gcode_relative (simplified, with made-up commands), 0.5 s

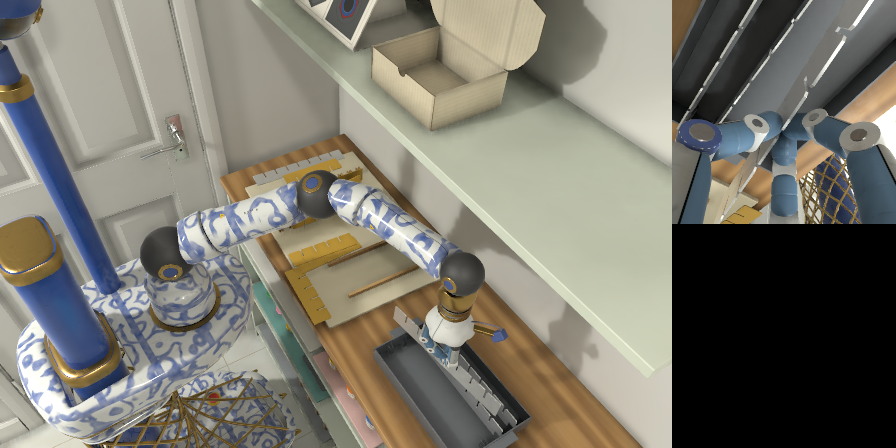R 406 -467 131, -1 0 -100, -100 -3 1, 0, tips 0 -10 144, 6 3 143, -5 3 143. Base. Camera -113 -831 1126, 41 56 -72, 80 -60 -1

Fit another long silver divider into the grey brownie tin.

G91 G1 X-5.9 Y-15.3 Z-26.7 A0.0 B0.2 C-6.7 S0.0
